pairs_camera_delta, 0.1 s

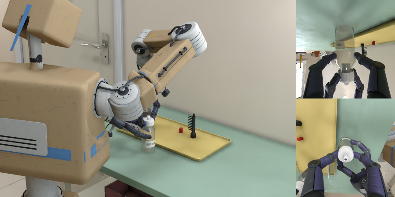R 1 80 1818, 0 94 35, -61 28 -74, 34, tips 0 -25 145, 0 25 146. L -2 127 1836, 88 43 19, -3 -35 94, 44, tips 0 30 146, 0 -31 146. Base. Camera 838, 0 -94 -35

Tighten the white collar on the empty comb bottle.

R: position x=-1 y=+2 z=+1 rotation rx=-0.1 ry=+25.3 rz=+9.5 grip=-15 thumb thumb_x=+0 thumb_y=+26 thumb_z=-11 index index_x=+0 index_y=-37 index_z=-18 | L: position x=+0 y=+0 z=+0 rotation rx=+0.0 ry=-0.1 rz=+0.0 grip=-15 thumb thumb_x=+0 thumb_y=-28 thumb_z=-10 index index_x=+0 index_y=+40 index_z=-16 | base forward=+0 left=+0 turn_left=+0.0
